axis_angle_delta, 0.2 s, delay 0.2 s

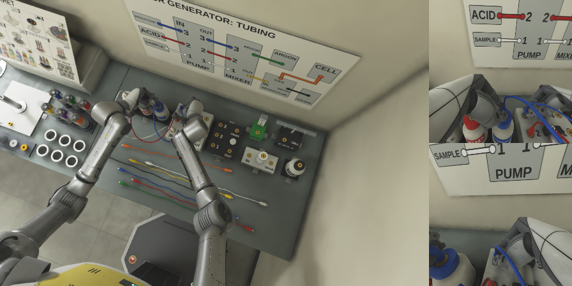R 730 122 86, 2 60 -80, 99 -13 -8, 1, tips 16 36 135, 18 57 136, 7 49 67, -11 46 60. L 684 215 155, 18 -56 -81, -96 -27 -3, 0, tips 17 -40 134, 18 -61 136, 7 -49 67, -11 -47 60. Base. Camera 372 -164 1231, 22 8 -97, 35 -94 0

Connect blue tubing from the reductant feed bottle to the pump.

right position: 0.0 -0.1 -1.2; rotation: -0.71 0.67 -0.22 0.5; gripper: 0.0; thumb: 0.5 4.0 -1.8; index: 0.7 -3.7 -2.1; middle: 0.0 0.0 0.0; ring: 0.0 -0.1 0.1
left position: 0.0 0.0 -1.3; rotation: 0.15 0.98 0.09 0.5; gripper: 0.1; thumb: 0.4 -3.5 -1.7; index: 0.7 3.5 -1.9; middle: 0.0 0.0 0.0; ring: 0.0 0.1 0.0
base: 0.0 0.0 0.0
